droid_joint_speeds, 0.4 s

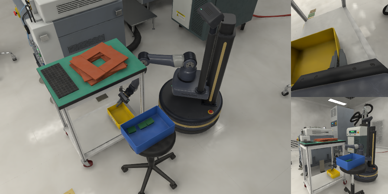R joints -10 92 65 -49 -37 21, 648 212 225, 58 57 -58, 70 -71 0, 4. Torso joints 107. Camera 83 1623 1962, 14 -66 -74, -98 -19 -1

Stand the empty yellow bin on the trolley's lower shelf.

[-0.01, 0.09, -0.12, -0.02, 0.02, 0.04, 1.00, 0.000]
